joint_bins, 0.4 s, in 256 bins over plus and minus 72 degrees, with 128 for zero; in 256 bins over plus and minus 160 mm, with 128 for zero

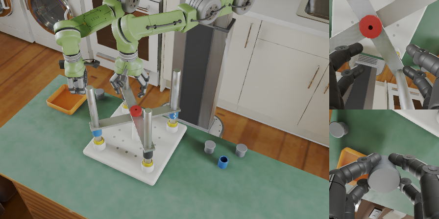R joints 6 4 61 33 138 123 103, 563 -249 184, -1 1 -100, 88 47 -1, 9, tips 20 -11 144, 18 14 145, -18 13 145, -18 -14 145. L joints -27 13 71 17 136 127 -92, 538 -38 255, -2 -1 -100, 28 -96 0, 61, tips 19 38 147, 18 -38 147, -18 -38 146, -18 38 147. Torso joints 848. Base. Camera 1264 419 1081, -62 -27 -74, -44 90 4

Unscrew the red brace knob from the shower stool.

133 117 139 99 148 87 178 0 128 128 128 128 128 128 128 128 128 128 128 128 133 132 120 129 130 122 55 123 128 128 128 128 128 128 128 128 128 128 128 128 128 128 128 128
